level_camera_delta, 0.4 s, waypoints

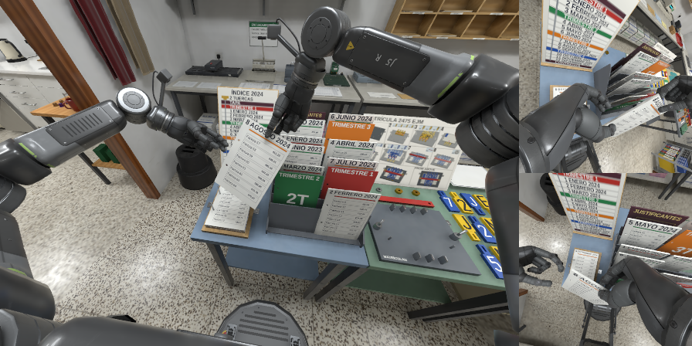R 26 246 389, -55 71 -44, 25 64 72, 0, tips 15 39 124, 23 53 125, 6 53 125, -10 43 56, -22 42 51. L -116 297 404, 81 29 -51, -27 -59 -76, 33, tips 15 -23 124, 24 -71 126, 6 -71 126, -10 -40 66, -21 -39 60. Base. Head 8 45. Camera 601, 0 71 70, 100 0 0

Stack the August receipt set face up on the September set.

R499500500500500500500t502521491i498490495m499492496r500500500l501499501 L503494499502502498501t500500500i500500500m500500500r500500500l500500500 B500500500
